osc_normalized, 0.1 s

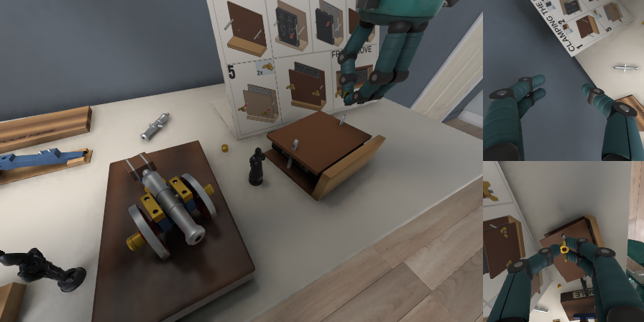R 495 -81 107, 0 0 -100, -89 -45 0, 4, tips 0 -13 145, 12 9 146, -12 9 146. L 498 222 396, 64 -1 -77, -76 16 -63, 56, tips 0 37 146, 12 -35 147, -12 -36 147. Base. Head 15 45. Camera 187 21 225, 68 18 -71, 26 -97 0

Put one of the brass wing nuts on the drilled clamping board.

[0.007, -0.005, -0.038, -0.004, 0.014, 0.000, 1.00, 0.000, 0.000, 0.000, 0.000, 0.000, 0.000, 0.000, 0.000, 0.000, 0.000, 0.000, 0.000, 0.000, 0.000, 0.000, 0.11, 0.000, 0.000, 0.000, 0.000, 0.000, 0.000, 0.000, 0.000, 0.000, 0.000, 0.000, 0.000, 0.000, 0.000]
